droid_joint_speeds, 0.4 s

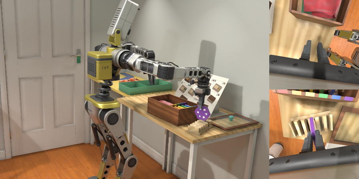R joints 42 88 -46 93 88 -85 -106, 367 -513 143, 0 0 -100, 93 37 0, 9. L joints 92 20 -93 114 90 -73 7, 338 -38 182, 0 -26 -97, -100 -6 1, 18. Torso joints 433. Base. Camera -922 -1793 686, 52 82 -25, 85 -53 4

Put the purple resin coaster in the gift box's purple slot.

[0.33, -0.19, 0.30, 0.14, -0.05, -0.63, 0.42, 1.00, 0.00, 0.00, 0.00, 0.00, 0.00, 0.00, 0.00, 0.84, 0.000, 0.000, 0.000, 0.000]
